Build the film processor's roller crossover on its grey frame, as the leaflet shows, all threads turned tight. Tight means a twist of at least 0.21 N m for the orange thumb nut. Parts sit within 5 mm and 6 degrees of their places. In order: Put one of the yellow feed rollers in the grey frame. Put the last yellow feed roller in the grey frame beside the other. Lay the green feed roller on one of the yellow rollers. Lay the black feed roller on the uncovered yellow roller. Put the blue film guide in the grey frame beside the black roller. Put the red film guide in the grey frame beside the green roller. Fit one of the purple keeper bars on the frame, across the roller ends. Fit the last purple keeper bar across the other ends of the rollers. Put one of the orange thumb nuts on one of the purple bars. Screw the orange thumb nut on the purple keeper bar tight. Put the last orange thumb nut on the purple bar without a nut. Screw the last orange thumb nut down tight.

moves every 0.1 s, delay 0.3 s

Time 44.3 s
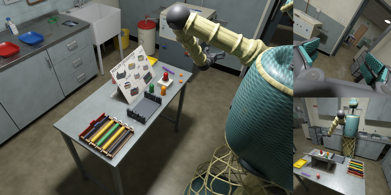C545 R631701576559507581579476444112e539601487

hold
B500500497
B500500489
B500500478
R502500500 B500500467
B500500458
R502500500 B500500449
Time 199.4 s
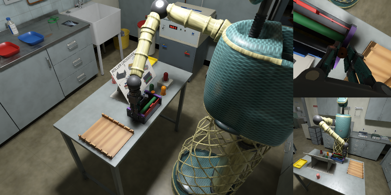C545 R483752480500600501450501414023e522619563

R499500501500552500500
R499500500501553500500
R499500500501552500500
R499500500500553500500
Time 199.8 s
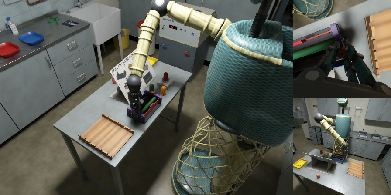C545 R483752480500600500403500474023e521613558

R499500500500553500500e499487488
R499500500500552500500
R499500500500552500500
R499500500500552499500e499486484
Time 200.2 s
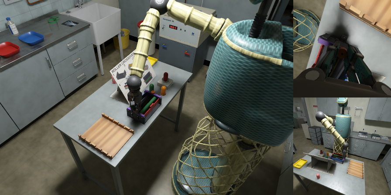C545 R483752480500600501414500551023e521609554

R499500500500553499500
R499500500500554500500
R499501500500555500500
R499501501501555500500
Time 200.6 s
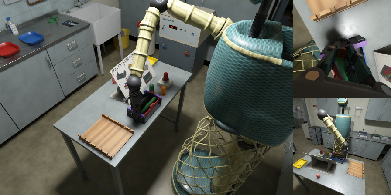C545 R483752480501600501475499597023e520604547

R500501501501554500500e500480468
R500501500501555500500
R500501500501555500500
R500501501501554500500
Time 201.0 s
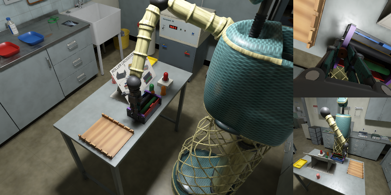C545 R483752480501600500554499584023e520597538

R500501501501555499500
R500501501501554499500
R500501501501542500500
R500501501501525500500
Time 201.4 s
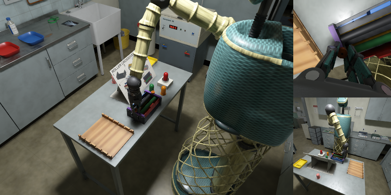C545 R483752480500600500598500518023e520590524

R500501501501512499500
hold
hold
R500501501500500500512
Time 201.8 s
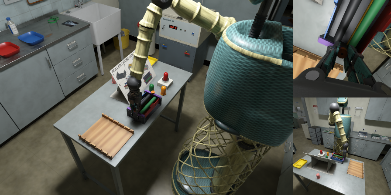C545 R483752480500600500590500457023e521586513

hold
hold
hold
R500500499501491500500
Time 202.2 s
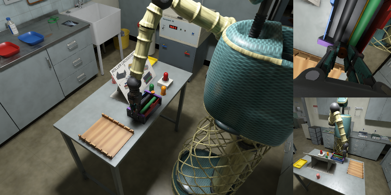C545 R483752480500600500589500454025e521586512

R500500499501470500500e498505515
R500500500500453500500e497509529
R500500501499447500500
R500500501500446500500e498515537
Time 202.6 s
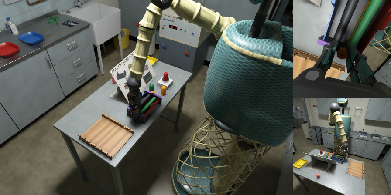C545 R483753480500600501591500459035e521586512

R500500500500446500500e499516534
R500499499500446500500
R500499499500446500500
R500500500500446500500e500517528
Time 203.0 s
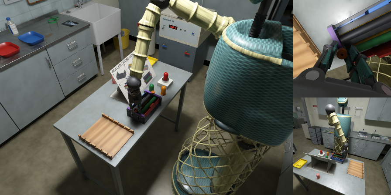C545 R483753480500600501594499534035e520591527

R500501500499447500500
R500500500499447500500e501516523
R500499500500447500500
R500500500500448500500
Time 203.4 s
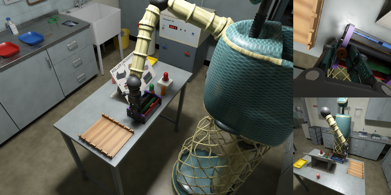C545 R483752480500600501548499588035e519599540

R500500499500449500500
R500500500500449500500
R500500500500448500500e501510510
R500500500500449500500
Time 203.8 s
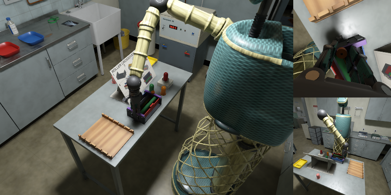C545 R483752480501600501461499592035e520606550

R501500499499449500500
R501500500500448500500
R500500500500448500500e502515514
R500500500500449500500
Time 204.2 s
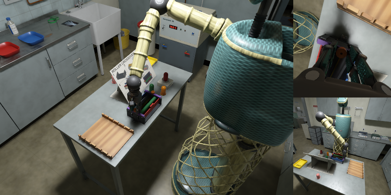C545 R483753480500600501407500537035e521611555

R500500500500449500500
R500500499500449500500
R500500499500449500500
R500499500500449500500
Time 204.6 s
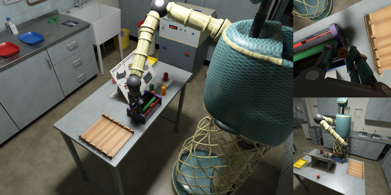C545 R483753480501600501405501469035e521616561

R500500500500449500500
R500500500499450500500
R500500500500457500500
R500500500500470500500
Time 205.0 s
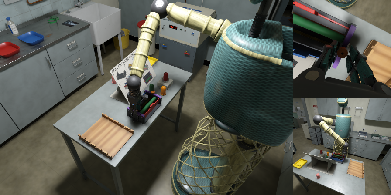C545 R483752480500600501463501407035e522619563

R500500499500483500500
hold
hold
R500500500500500500465
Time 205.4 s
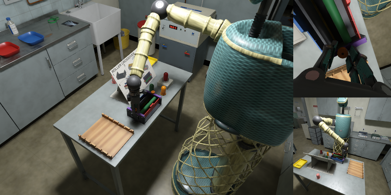C545 R483753480500600501525501403035e522621565

hold
hold
hold
hold
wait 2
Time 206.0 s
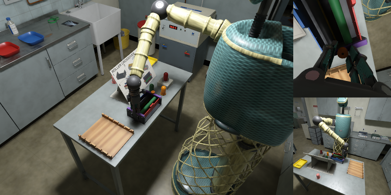C545 R483753480500600501530501405035e522622565

hold
R500499501500503500500
R500499501500519500500
R500499501501538500500
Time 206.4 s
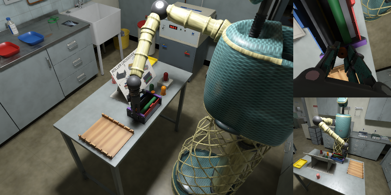C545 R483753480501600500530500405023e522622565

R500499501501547500500
R500499501500550500500
R500500501500551500500
R500500500501551500500e497484486
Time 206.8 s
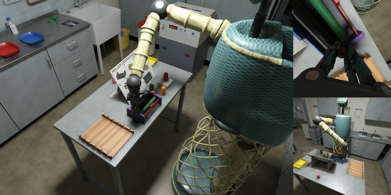C545 R483753480500600501493501400023e522621565

R500500500501551500500e497481484
R500500500500552500500
R500500500500552499500e498490490
R499500500500552499500
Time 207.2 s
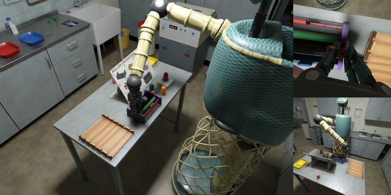C545 R483753480500600501425500433023e522617562

R499500500501551500500
R499500499501551500500
R499500500500552500500
R499500500500551500500
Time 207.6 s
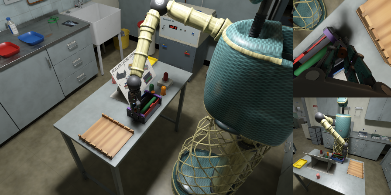C545 R483753480500600500400500506023e521612557

R499500500500551500500e499488487
R499500500500552500500
R499500500500552500500e499486483
R499500500500553500500
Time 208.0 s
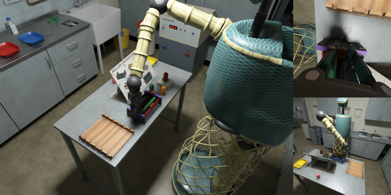C545 R483753480500600501434499575023e520608553

R499500500500554500500
R499501500500554500500e499484476
R499501501500554500500
R499501501501554500500e499482469
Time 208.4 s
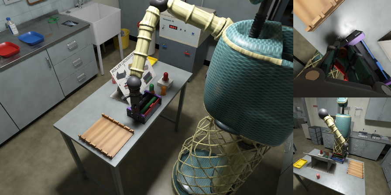C545 R483753480500600501508499600023e520602545

R499501501501554500500
R499501501501554500500
R500501501501554500500e502483461
R500501501501554499500
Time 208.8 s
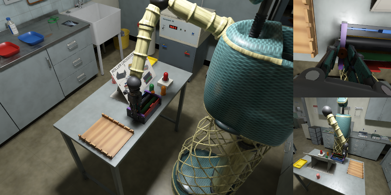C545 R483753480500600500579500562023e519595535

R500501501501553499500
R500501501501540500500
R500501501501524500500
R500501501501511500500
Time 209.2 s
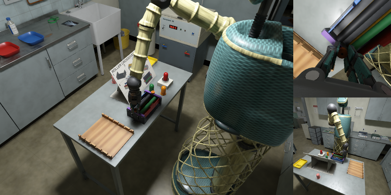C545 R483753480500600500599500484023e520589520

hold
hold
R500501501501499500512
hold
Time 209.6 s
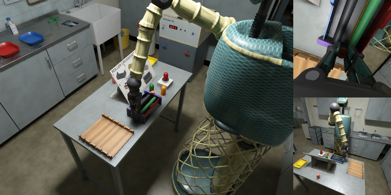C545 R483753480500600500589500454023e521586512

hold
hold
R500500500500498500500
R500500500500479500500
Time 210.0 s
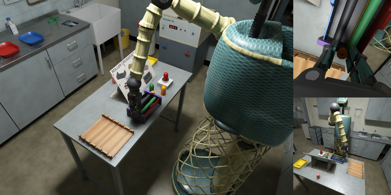C545 R483753480500600501589500454035e521586511

R500500500500458500500e497509526
R500500500500448500500
R500500500500446500500e498514536
R500499499500447500500
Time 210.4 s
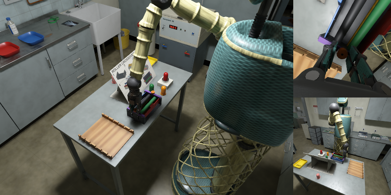C545 R483753480500600501597500475035e520587514

R500500499500447500500e499517534
R500500500500446500500
R500500501500446500500e500517530
R501500500499446500500
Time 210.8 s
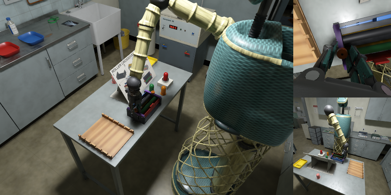C545 R483753480500600501584499554035e519593529

R500500499499446500500e501516523
R500500500500447500500
R500500500500449500500
R500500499500449500500
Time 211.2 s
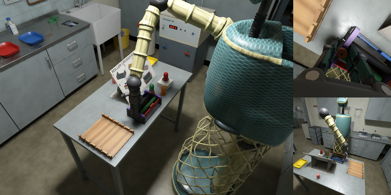C545 R483753480500600501517499599035e519600543

R500500500500449500500
R500500500500448500500e501510511
R500500500500448500500
R500500499500449500500
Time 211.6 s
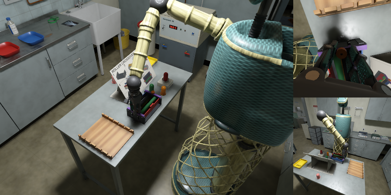C545 R483753480501600501442499581035e520607551

R500500500500449500500
R500499500499449500500e503514515
R501500500499448500500
R501500500500448500500
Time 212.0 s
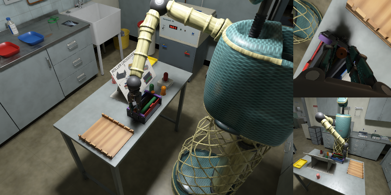C545 R483753480500600501401500516035e521612556

R500499500500448500500
R500500499500449500500
R500501500500449500500
R500500500500449501500
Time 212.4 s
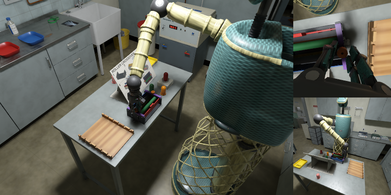C545 R483753480501600501419501441035e522617561

R500499500500450501500
R500500500500453500500
R500500500500465500500
R500500500500478500500
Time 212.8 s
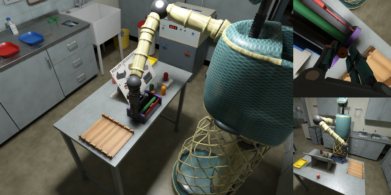C545 R483753480500600501484501401035e522620564

R500500499500490500500
R500500499
R500500500500500500500
R500500500500500500465
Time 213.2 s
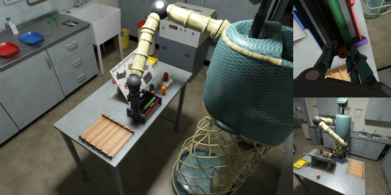C545 R483753480500600501530501404035e522621565

hold
hold
hold
R499499501500504500500
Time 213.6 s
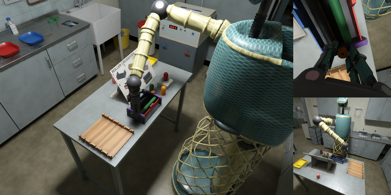C545 R483753480500600500530500405026e522622565

R500499501500521500500
R500499501501539500500
R500500501501548500500
R500500501501550500500
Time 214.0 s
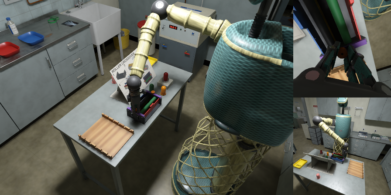C545 R483753480500600500524500403023e522622565

R500500501500550500500
R500500500500551499500e497485487
R500500500500552499500
R499500500501552500500
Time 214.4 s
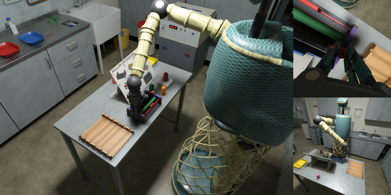C545 R483753480500600500455500411023e522620564

R499500500501552499500e498490489
R499500500501552499500
R499500500501552500500
R499500500501551500500
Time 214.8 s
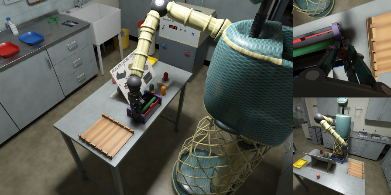C545 R483753480500600500405500469023e521615559

R499500500500551500500
R499500500500552500500e498489487
R499500500500552500500
R499500500500552499500
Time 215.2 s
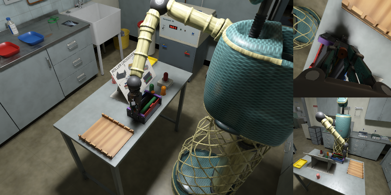C545 R483753480500600501411500546023e520611555

R499500500500552499500e499486483
R499500500500553500500
R499500500501554500500
R499501500501554500500
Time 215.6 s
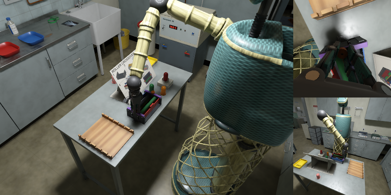C545 R483753480501600501470500595023e520606550

R499501500501554500500
R499501501501554500500e499482468
R500501501501554500500
R500501501501554500500
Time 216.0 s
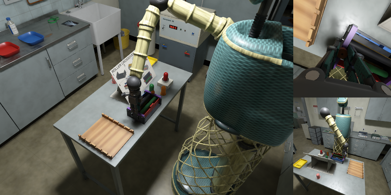C545 R483753480501600500549500587023e519599541

R500501501501554499500e501485461
R500501501501554499500
R500501501501551499500
R500501501501537499500
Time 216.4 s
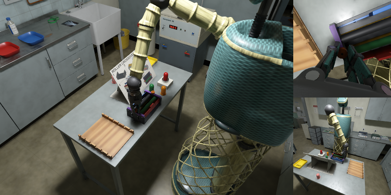C545 R483753480500600500597500522023e519592527

R500501501501522499500
R500501501501510499500
hold
hold
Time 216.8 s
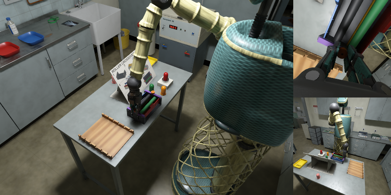C545 R483753480500600500591500459023e520587513

R500501501501500500512
hold
hold
hold
